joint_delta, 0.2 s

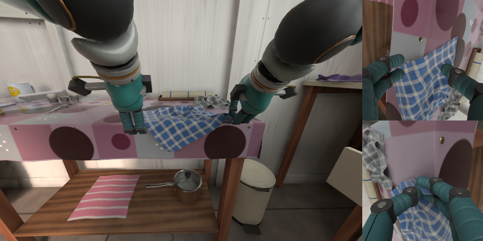R joints 116 67 -104 134 29 -75 -70, 533 -154 828, 74 1 -67, -67 -3 -74, 0, tips 0 -4 145, 12 -1 145, -12 5 147. L joints 118 52 -98 136 -138 96 126, 486 109 842, 71 13 -70, 68 12 72, 51, tips 0 35 145, 12 -33 147, -12 -34 147. Torso joints 374. Base. Head 0 20. Camera 187 0 937, 94 0 -34, 0 -100 0

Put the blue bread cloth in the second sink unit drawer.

R505507496503501504499501t500532476i500478486m500471483 L501501501501502501500501t500500500i500500500m500500500 T499 B500500500
